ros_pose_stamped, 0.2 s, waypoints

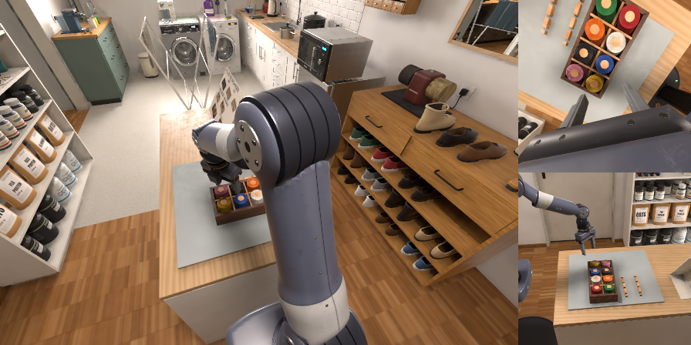R 516 87 207, 12 -13 -98, -71 -71 1, 66. Base. Camera 19 130 749, 68 -21 -70, -29 -96 0
pose: {position: {x: 0.5156, y: 0.0868, z: 0.2071}, orientation: {x: 0.920, y: -0.381, z: 0.082, w: 0.037}}
gripper: {position: 0.0662}
base: {forward: 0.0000, left: 0.0000, turn_left: 0.000}

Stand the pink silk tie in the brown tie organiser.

finished: true
